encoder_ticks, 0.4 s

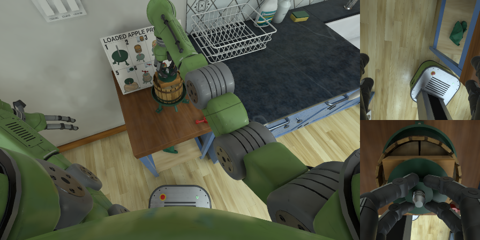R joints -25 53 36 12 44 -126 136, 634 58 1018, -1 -1 -100, 39 -92 0, 4, tips 21 -8 144, 18 12 144, -18 13 145, -18 -15 145. L joints 53 -30 93 55 126 151 -173, 340 485 991, 15 -4 -99, 48 -87 10, 126, tips 18 74 147, 18 -74 147, -18 -74 147, -18 74 147. Torso joints 733. Base. Head 0 62. Camera 98 2 1561, 47 0 -88, 0 -100 0
1766,2652,2456,2181,2554,612,3598,4,21,-8,144,18,12,144,-18,13,145,-18,-15,145,2653,1703,3111,2669,3482,3767,83,126,18,74,147,18,-74,147,-18,-74,147,-18,74,147,733,0,0,2048,2048,2754

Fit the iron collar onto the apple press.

1766,2651,2455,2182,2554,613,3597,41,18,-30,146,18,29,147,-18,28,146,-18,-28,147,2652,1704,3111,2668,3482,3767,84,126,18,74,147,18,-74,147,-18,-74,147,-18,74,147,733,0,0,2048,2048,2754
